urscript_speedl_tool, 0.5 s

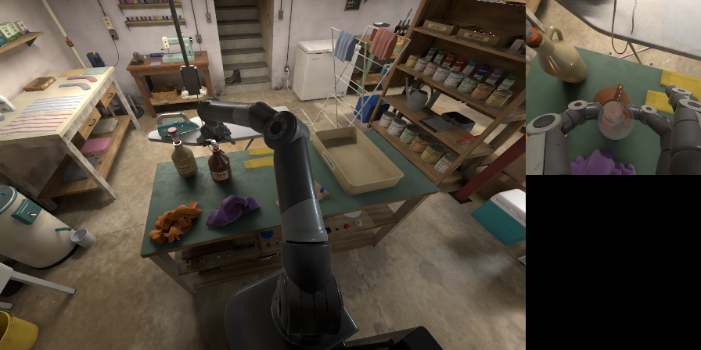R -257 635 835, -18 89 42, 90 -2 43, 30, tips 0 -27 157, 30 95 176, 0 26 159, -30 97 176. Camera 900, 0 73 68, 100 0 0

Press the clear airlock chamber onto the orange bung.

speedl(in_tool([-0.014, 0.000, 0.027, 0.00, 0.00, 0.00]), a=5)
rq_move(230)
set_thumb([0.000, 0.000, 0.000])
set_index([0.000, 0.000, 0.000])
set_middle([0.000, 0.000, 0.000])
set_ring([0.000, 0.000, 0.000])
